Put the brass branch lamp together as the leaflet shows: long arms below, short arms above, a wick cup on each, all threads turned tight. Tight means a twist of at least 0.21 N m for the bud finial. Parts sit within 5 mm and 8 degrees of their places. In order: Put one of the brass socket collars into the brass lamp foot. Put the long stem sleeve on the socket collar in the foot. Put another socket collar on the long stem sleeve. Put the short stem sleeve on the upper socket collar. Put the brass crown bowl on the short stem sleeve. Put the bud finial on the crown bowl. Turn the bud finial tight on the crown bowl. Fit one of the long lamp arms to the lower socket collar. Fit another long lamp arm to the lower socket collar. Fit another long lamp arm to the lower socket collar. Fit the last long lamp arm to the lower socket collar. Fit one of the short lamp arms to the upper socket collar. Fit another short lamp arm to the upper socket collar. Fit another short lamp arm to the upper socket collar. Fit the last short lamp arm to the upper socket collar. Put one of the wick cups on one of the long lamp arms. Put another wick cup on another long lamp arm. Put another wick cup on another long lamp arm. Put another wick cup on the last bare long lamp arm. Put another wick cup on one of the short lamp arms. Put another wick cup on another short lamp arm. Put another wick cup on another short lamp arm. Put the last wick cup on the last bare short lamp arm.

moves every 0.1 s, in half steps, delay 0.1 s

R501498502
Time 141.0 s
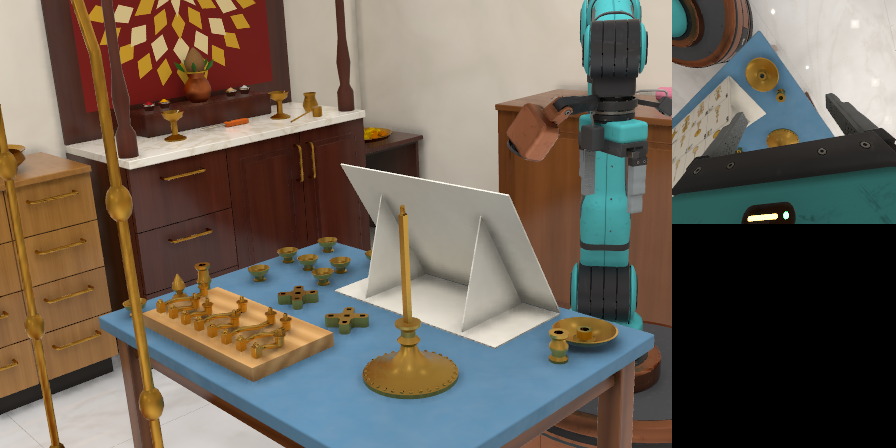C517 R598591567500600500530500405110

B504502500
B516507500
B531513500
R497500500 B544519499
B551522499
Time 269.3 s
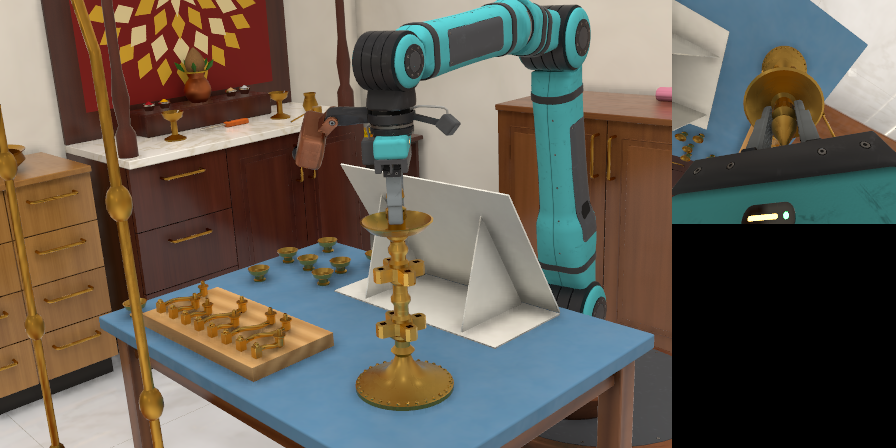C517 R515588554500600500487500401029

hold
hold
hold
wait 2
R503498503498454501500
R503498503498408501500
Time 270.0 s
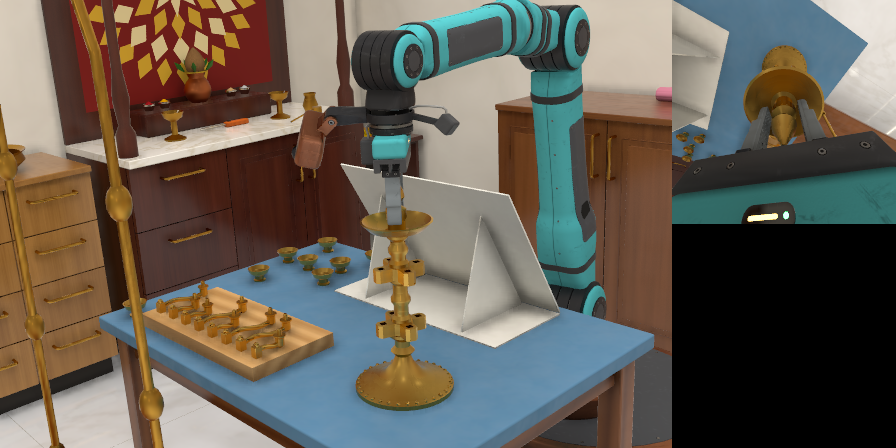C517 R515588554500600500486500401038

R503496503498368501500
R501496504500352500500
R500496503500346500500
R500498503500350500500
R501498502500388500500
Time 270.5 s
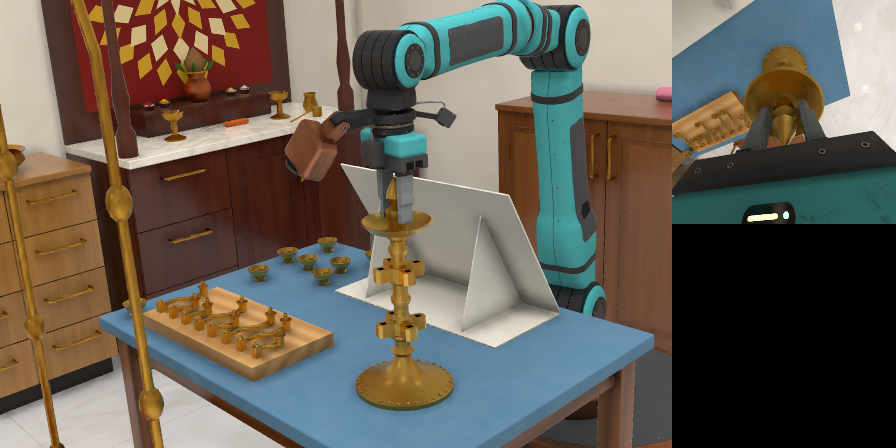C517 R515588554500600500548500412038

R503498503
hold
R501496504499492498462
hold
hold
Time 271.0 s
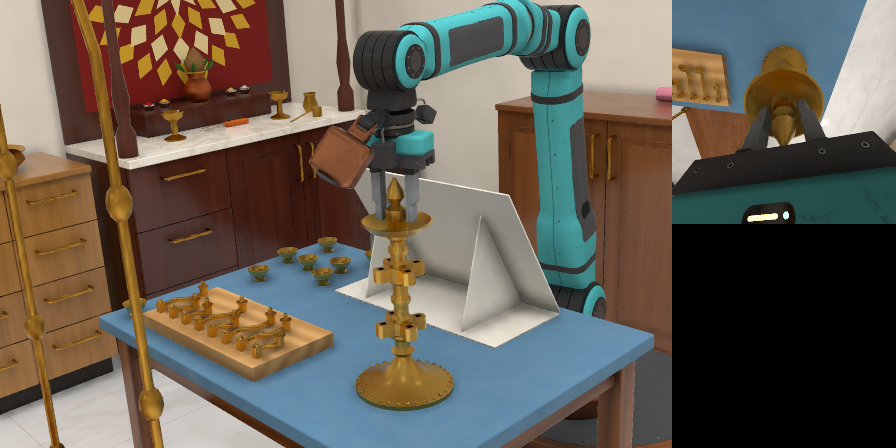C517 R515588554500600501589500454038

R501498502
hold
hold
hold
hold
R501498502498546501500
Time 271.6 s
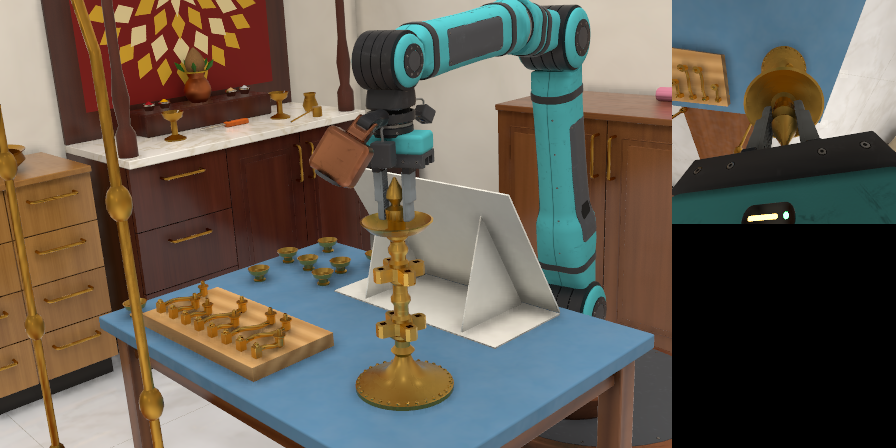C517 R515588554501600500589500454029

R500498503498584501500
R500498503498586501500
R500498503500558500500
hold
hold
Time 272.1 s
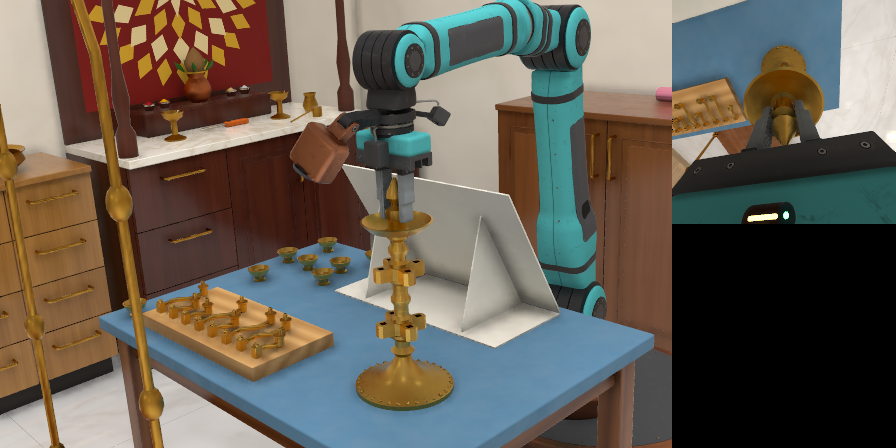C517 R515588554500600500565500424030

R500498503500504500500
hold
hold
R501498504500500500510
R501498504500500500509
hold
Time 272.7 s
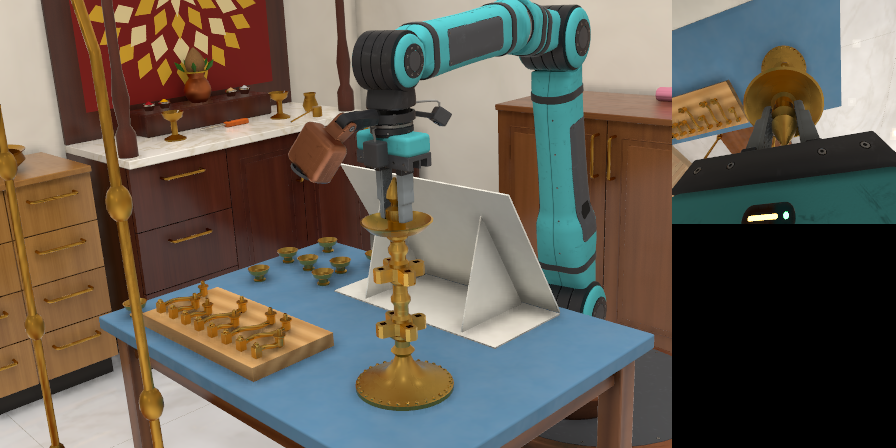C517 R515588554500600500563500422034

hold
hold
R501496502
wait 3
R503498503500454500500
R503498503500408500500
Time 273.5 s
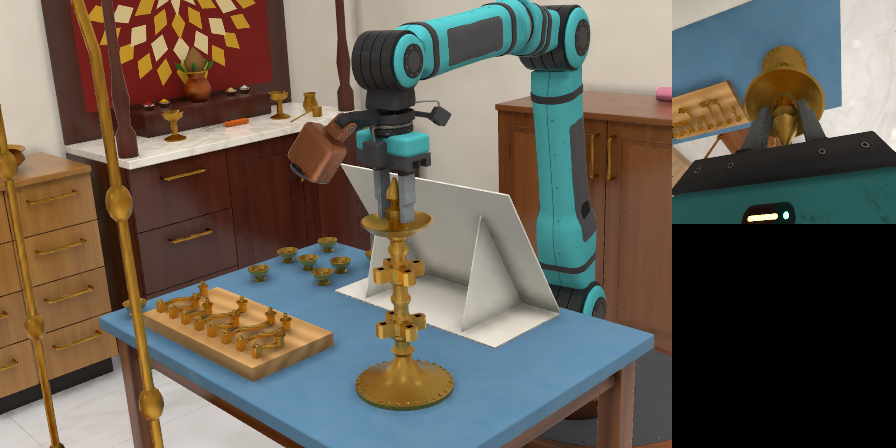C517 R515588554500600500563500422038

R503498503500368500500
R500496503498352501500
R500496503498346501500
R500496503500352500500
R503498503500388500500
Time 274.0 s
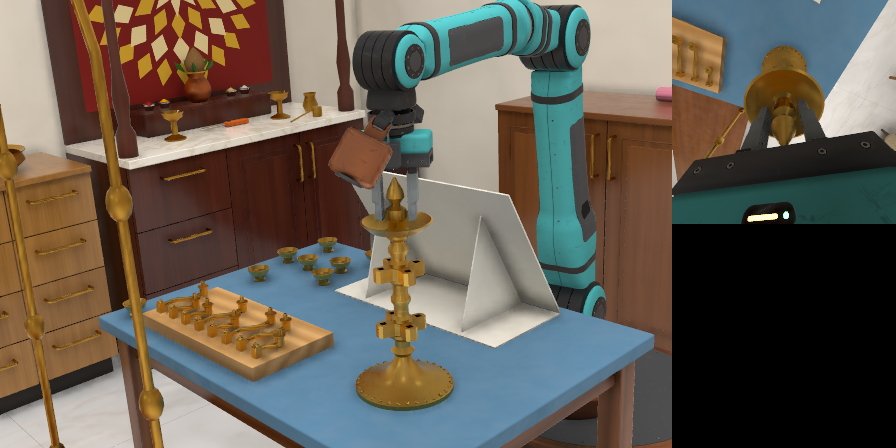C517 R515588554500600500599500486038

hold
hold
R500496503499492498462
R500496503
hold
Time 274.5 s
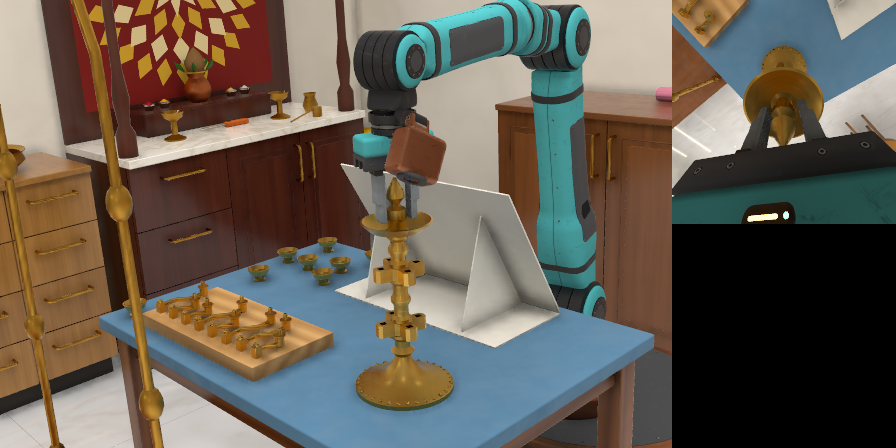C517 R515588554500600500594500534034

R503496503500500500500
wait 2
R503496503500546500500
R503496503500584500500
R503496503500588500500
R503496503500560500500
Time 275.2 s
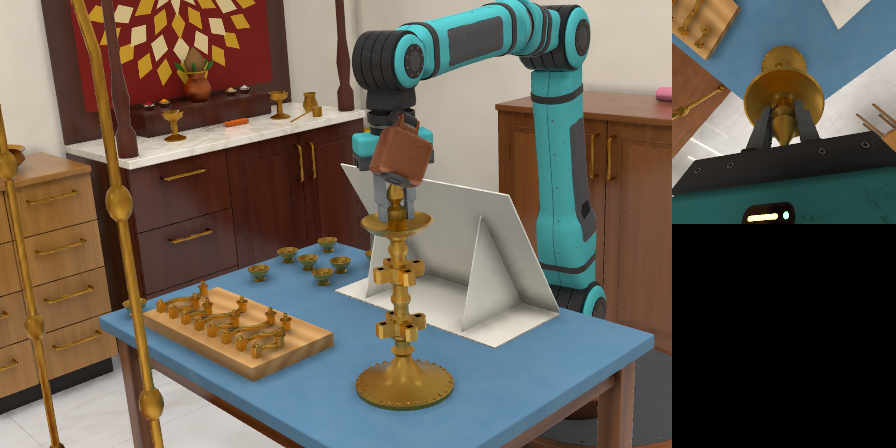C517 R515588554500600500599500512030

hold
hold
hold
hold
R503498503500530500500
R503498503500552500500
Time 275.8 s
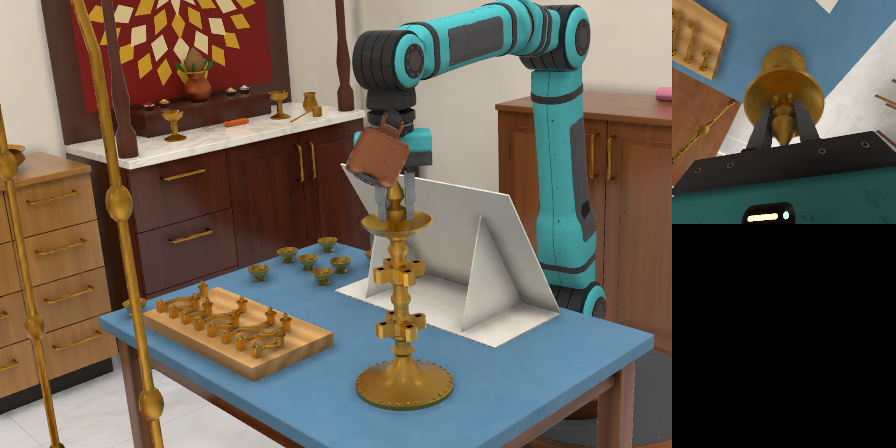C517 R515588554500600500600500495029

R503498503500554500500
hold
hold
hold
hold
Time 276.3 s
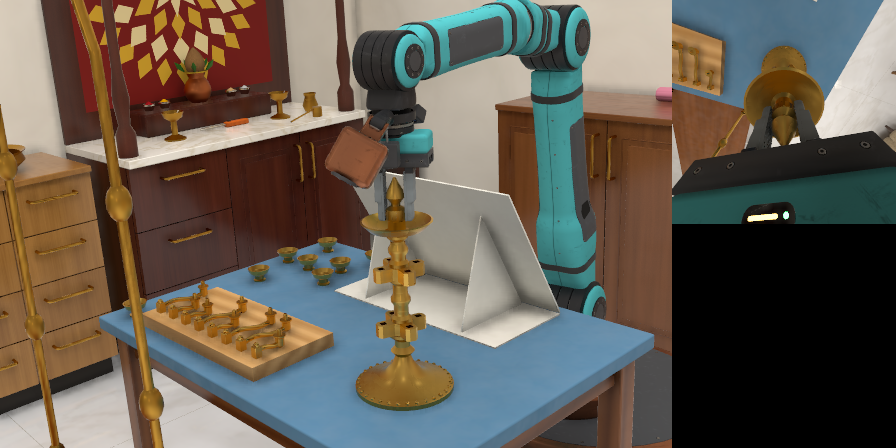C517 R515588554500600500596500471029

hold
R501496502500504500500
R501496502500506500500
R501496502500508500500
R501496502500510500500
R501496502500510500500
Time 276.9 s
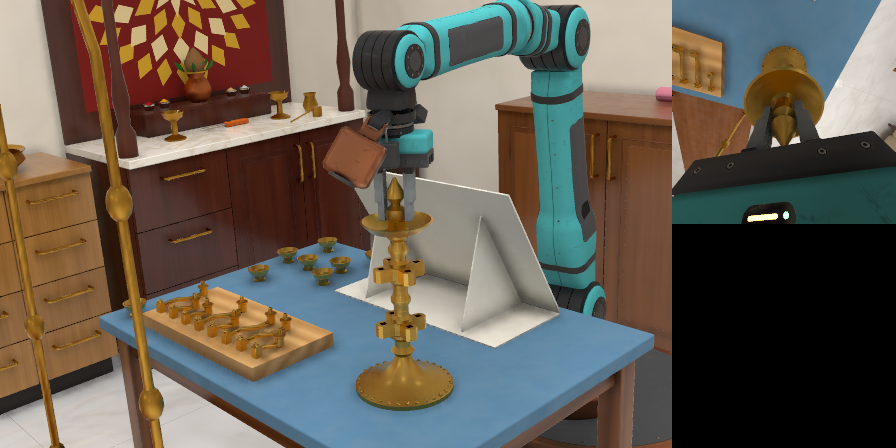C517 R515588554500600500595500469029

hold
R503496503500508500500
hold
R503496503500506500500
hold
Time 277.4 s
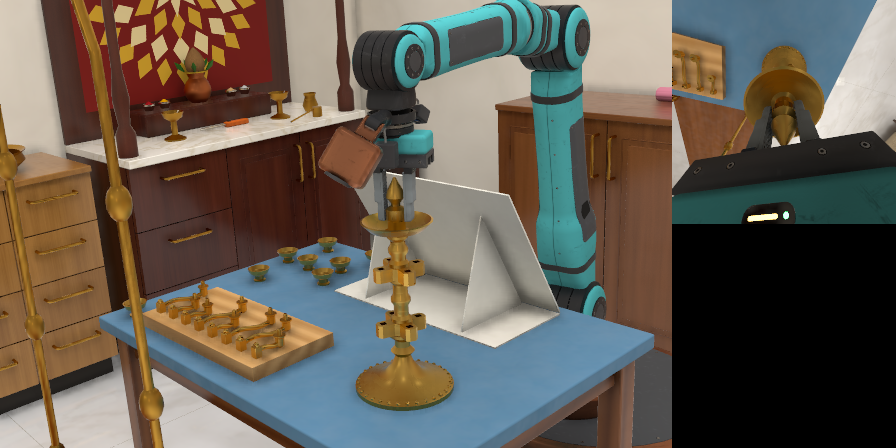C517 R515588554500600500594500465029

hold
hold
R503496503498502501510
hold
hold
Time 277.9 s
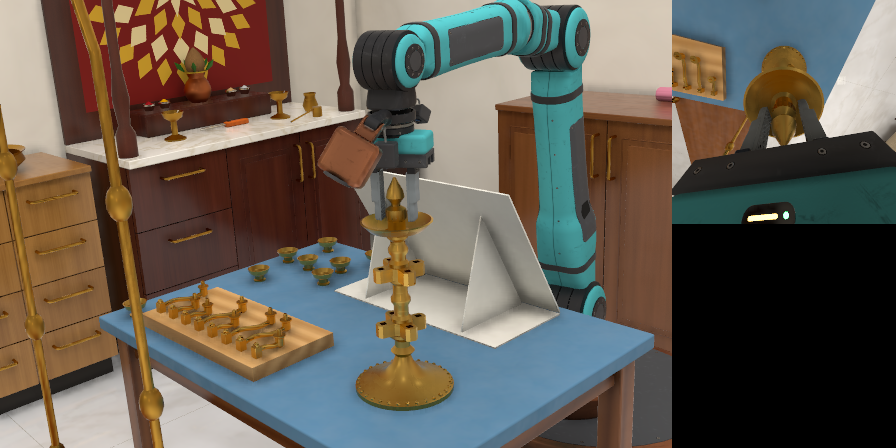C517 R515588554500600500593500463039

R500498503
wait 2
R501468502
R501438502
R501410502
R501404504
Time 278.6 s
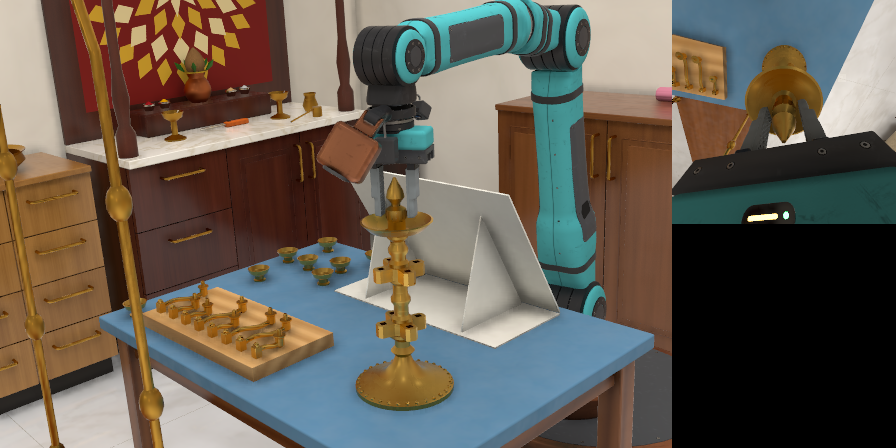C517 R515585554500600500593500463039

R501418504
R501438504502508499500
R503462503500544500500
R501478502500586500500
R503490503500622500500
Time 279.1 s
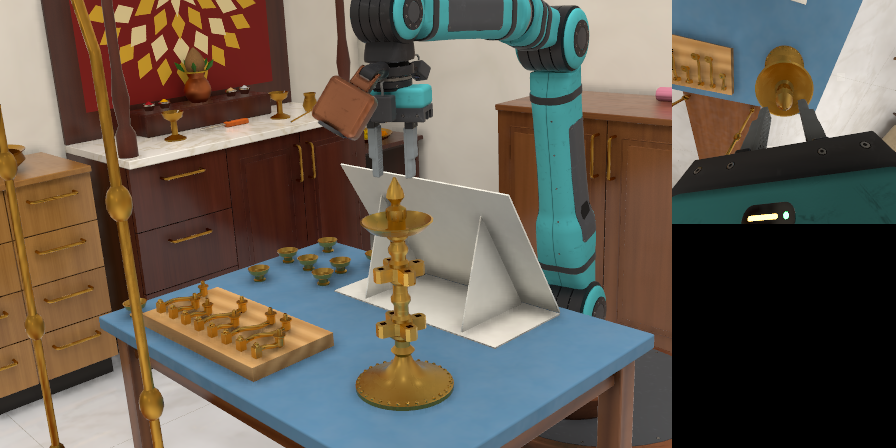C517 R515571554500600500591500459039

R503494503500640500500
R501496502500646500500
R501498502500648500500
R501498502500648500500
R501498502500648500500
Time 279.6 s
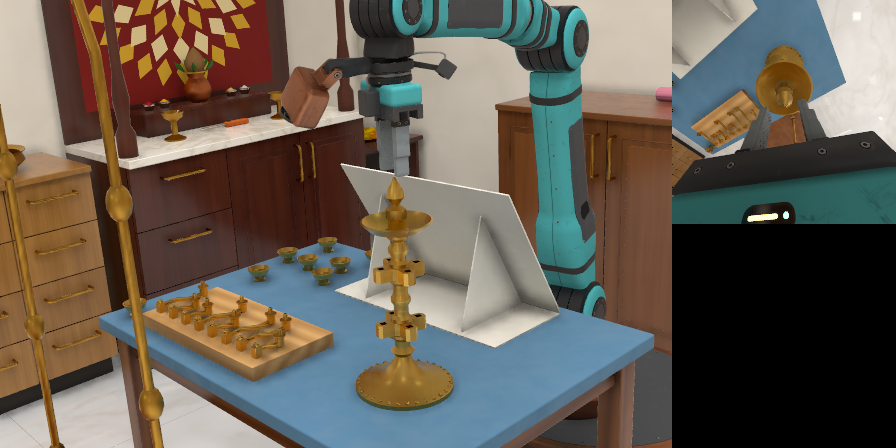C517 R515570554500600500528500404039

R503496503500648500500
R503496503500648500500
R501496504500648500500
R500498503500648500500
R500498503502648499500
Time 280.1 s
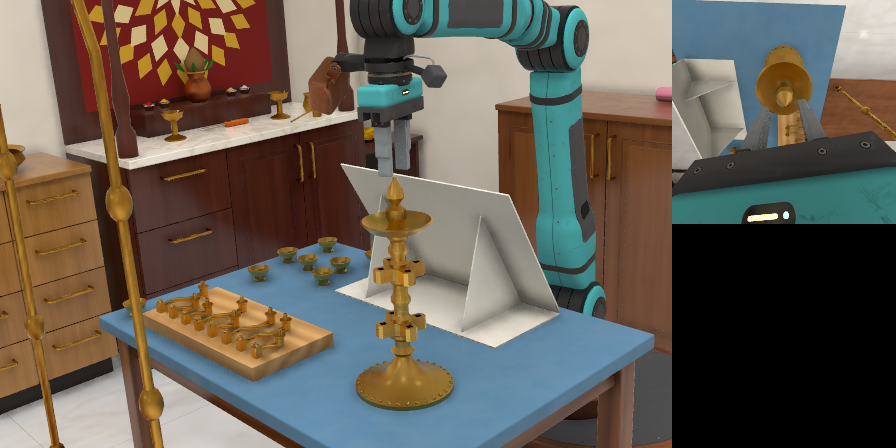C517 R515570554500600500436500423039

R501498502502640499500
R503498503502604499500
R503496503500562500500
hold
hold
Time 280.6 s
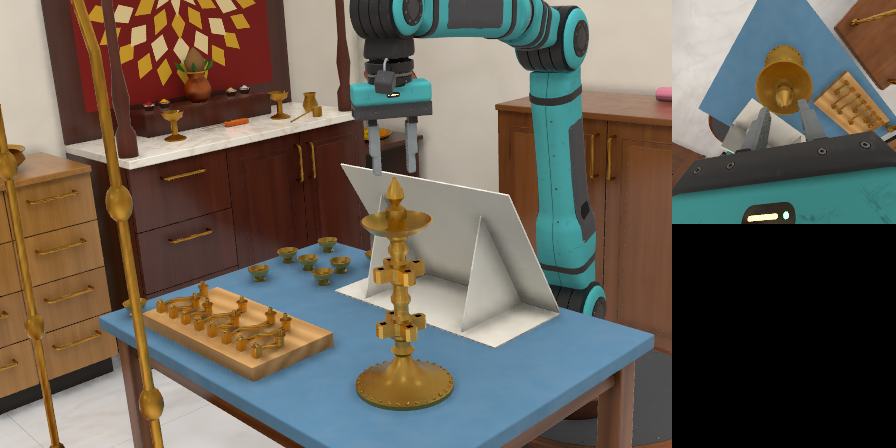C517 R515570554500600500400500494039

hold
hold
R484492521493508498483
R465488542486516496500
R442498565479526500500
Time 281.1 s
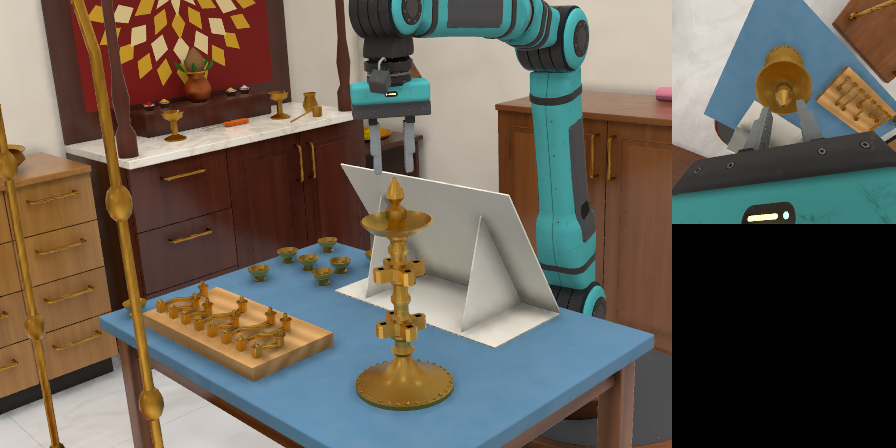C517 R514570555500600499400500499024

R427514575474532503500
R419538571472536510500
R415558567472538516500
R414576565473538520500
R414590562476538521500
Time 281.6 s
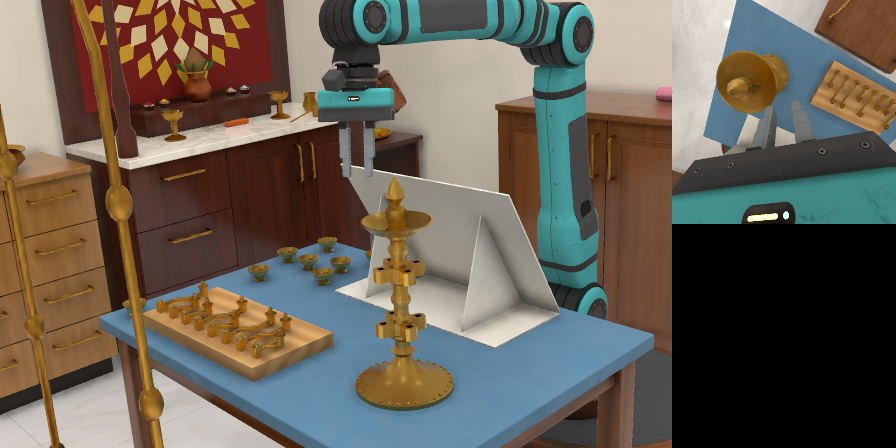C517 R500575567494598482402498520022

R417602560476538518500
R419610556477536517500
R423616555478536514500
R426618552479534512500
R428620551479534510500
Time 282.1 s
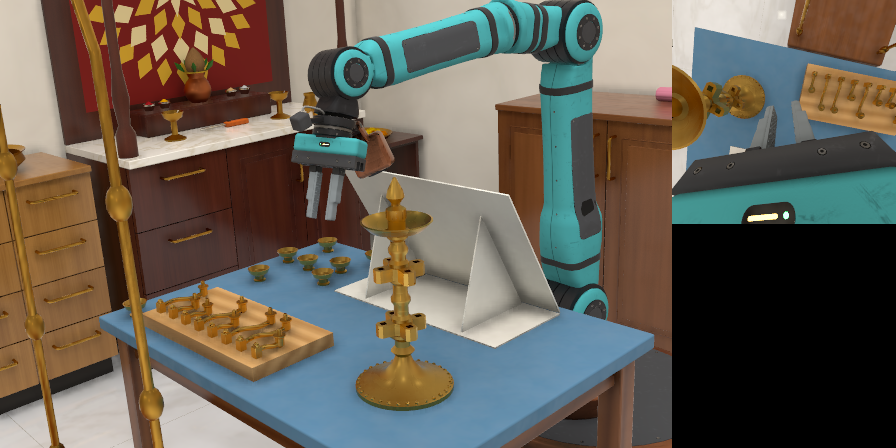C517 R484595578479593471410493544022

R429622549481532508500
R429624549481532508500
R432624550481532508500
R433624548482530507500
R437620546482530507500
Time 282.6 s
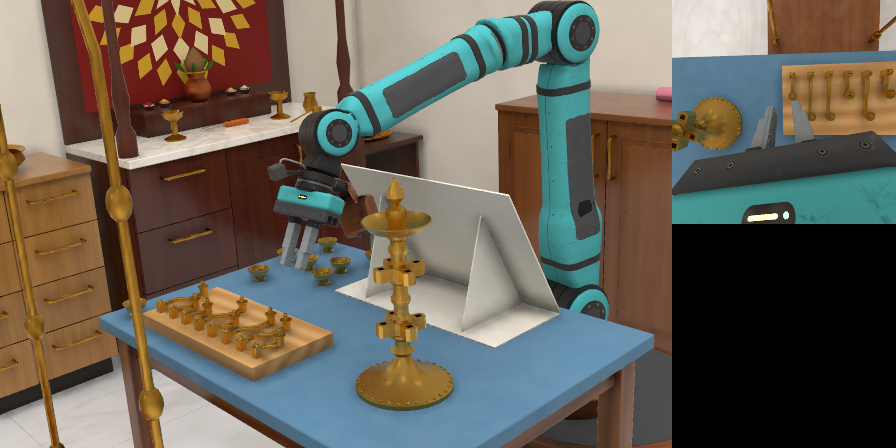C517 R470618587467587464422496562022

R444608539484526506500
R453592534487522506500
R465568527491516505500
R476548521494512505500
R486528512
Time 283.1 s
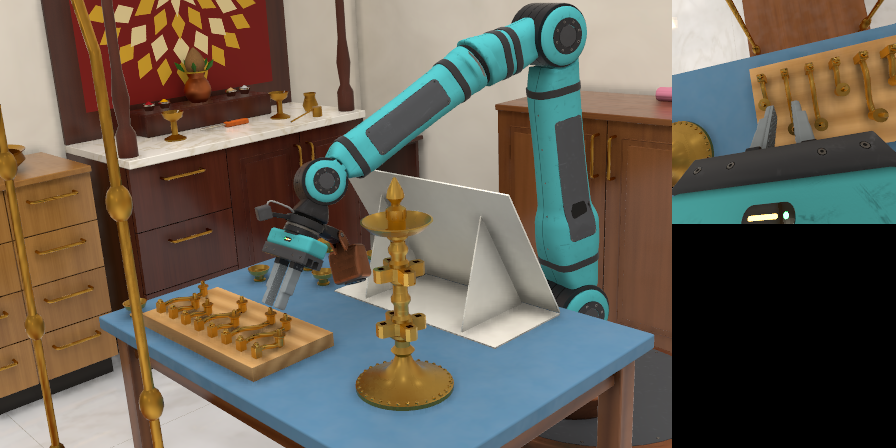C517 R461637594458582462432500573022

R494514505498504501500
hold
hold
R501498502
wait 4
R502498499
hold
hold
hold
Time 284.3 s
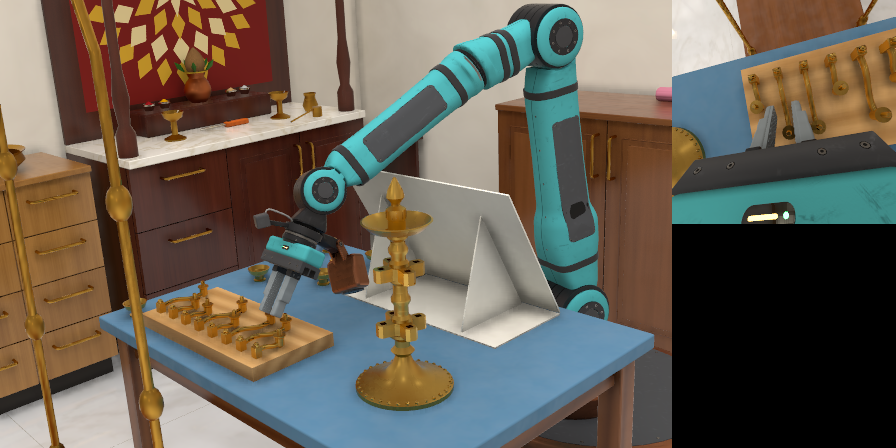C517 R459640595457582462434500575022

hold
R492514491
R483530480500498500500
R477542475
R477544475
R482534481
R487524488
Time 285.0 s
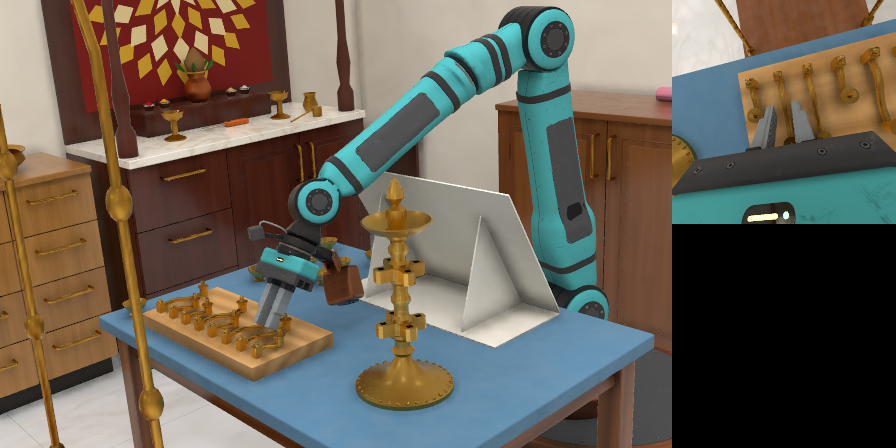C517 R457644592457582462433500575022

R492514494
hold
hold
hold
R500498500500500500478
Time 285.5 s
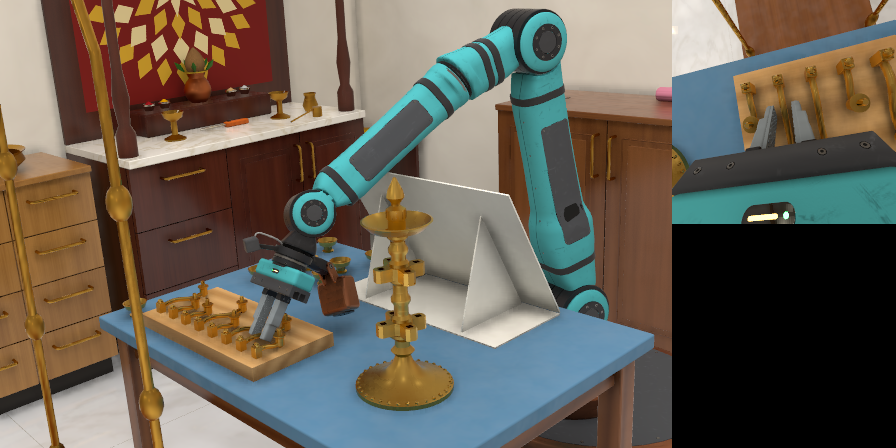C517 R454649590457582462433500574022

hold
hold
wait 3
R503480500
R503464500
R504452502498494501500
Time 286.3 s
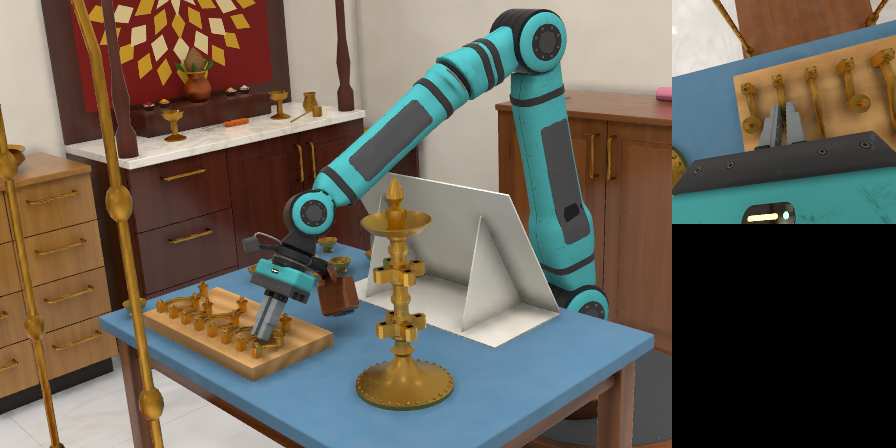C517 R454649590457582462433500574008

R504450502498488501500
R504454502498474501500
R506456500498464501500
R507456499497454503500
R507454499497450503500
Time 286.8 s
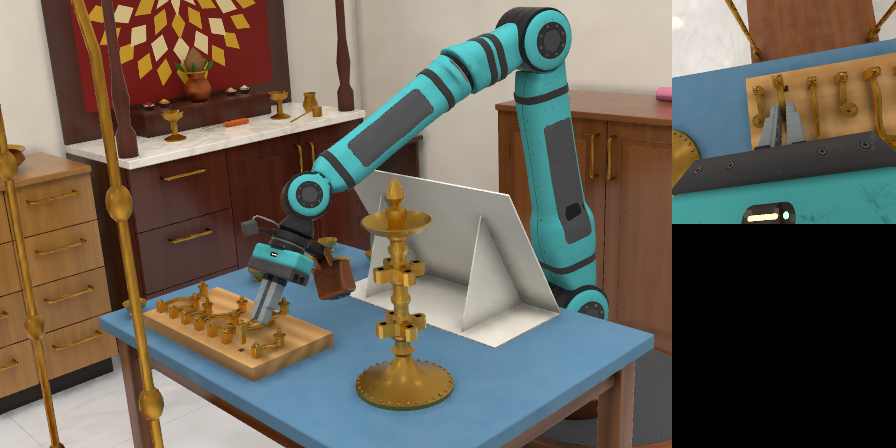C517 R455641590461582458426500567008

R509456498496446501500
R509456498496446501500
R510458497496444501500
R513460494496444501500
R515460490498444501500
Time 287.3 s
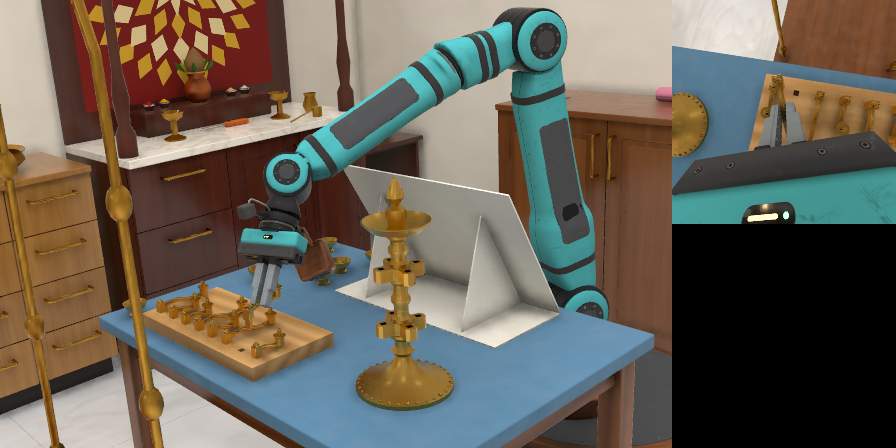C517 R456633589477580445408500539008

R517464486497446500500
R517466480498446501500
R519470476497446500500
R522472471498444501500
R524474467500444500500
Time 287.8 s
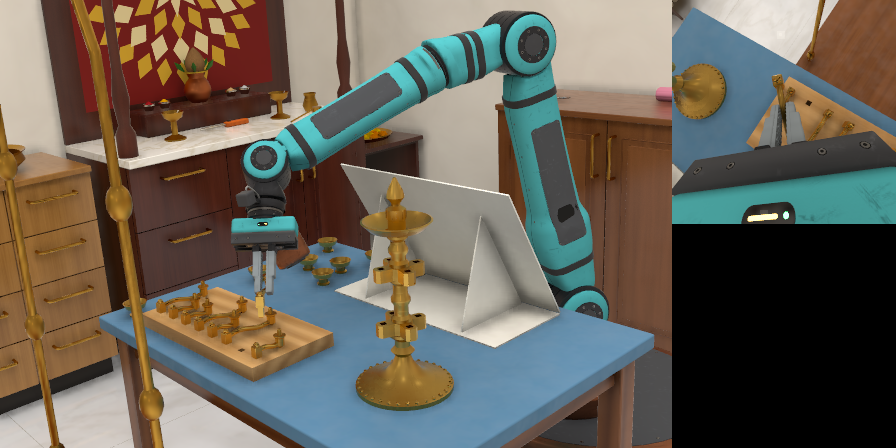C517 R459627586498580440400500504008

R526478462500444500500
R526478460500444500500
R528480458500444500500
R528482456500446500500
R530482451500446500500
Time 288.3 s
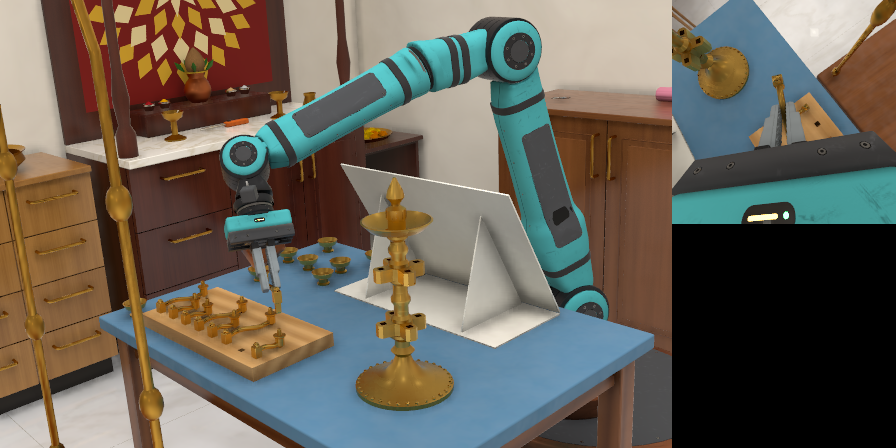C517 R463623579519580443405499467008

R530484449500446500500
R530484446500444500500
R533488446501444502500
R534490448501444502500
R536490449501446502500
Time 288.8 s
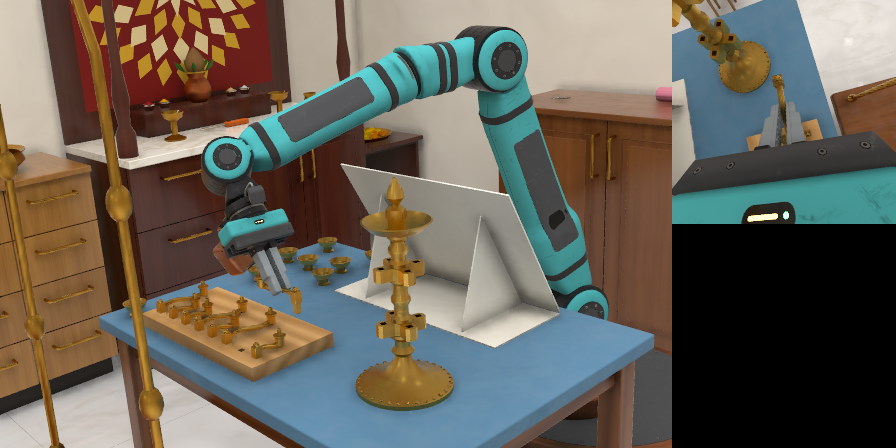C517 R469620569538581454423499436008

R538490452501446502500
R539492454501446502500
R540494458501446502500
R543494461500444500500
R544496465500446500500
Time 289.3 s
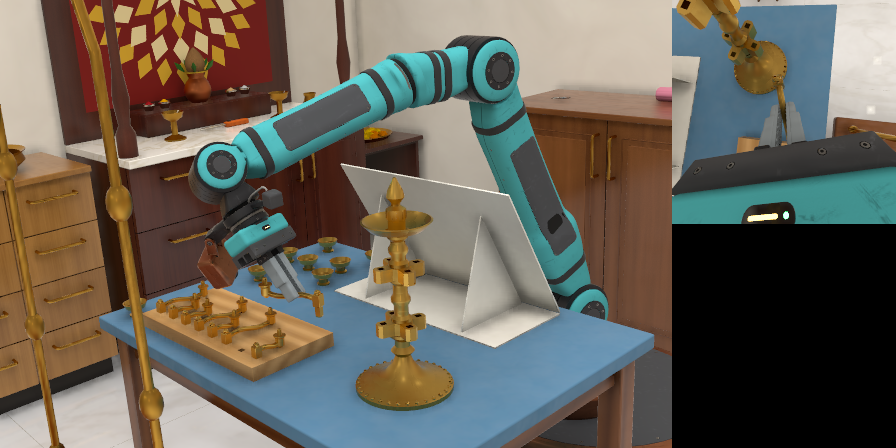C517 R475619560550582471451499413008

R545496467500446500500
R548496470501446502500
R549496472500444503500
R552500475501444502500
R553500476501444502500
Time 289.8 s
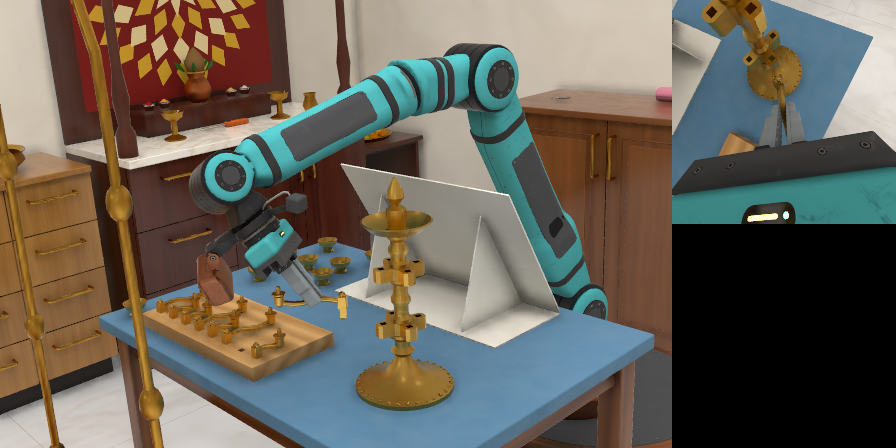C517 R484619553556582491485500401008

R554500478500446500500
R554500480498448501500
R551502486498452501500
R545502488500458503500
R536502493501468502500
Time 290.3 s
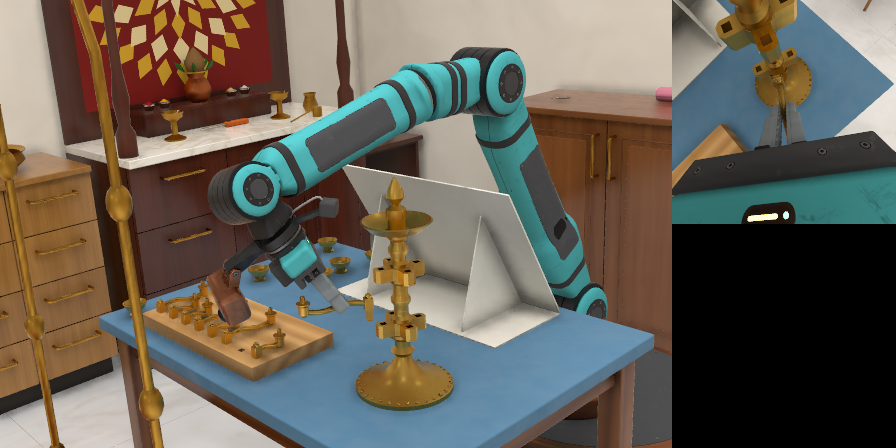C517 R494620549555583511520500402008

R526500497500478500500
hold
hold
R503496500500498500500
R501496502
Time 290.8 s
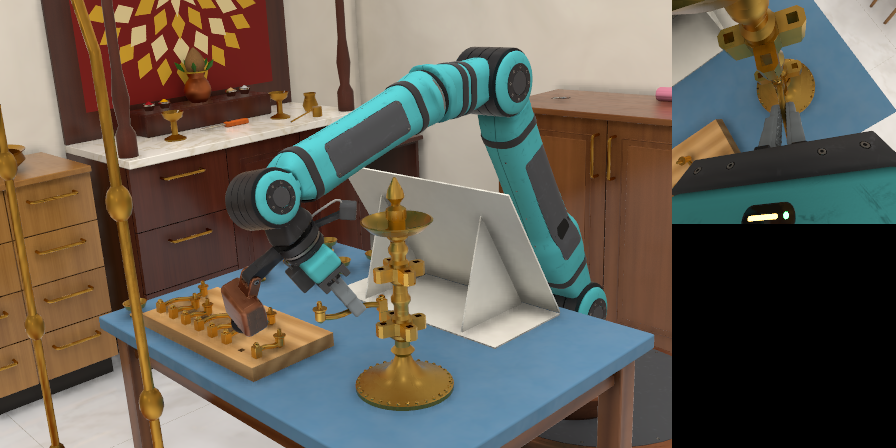C517 R498621547552583519535500406008

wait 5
R501496504
hold
hold
R501500504
R500504506
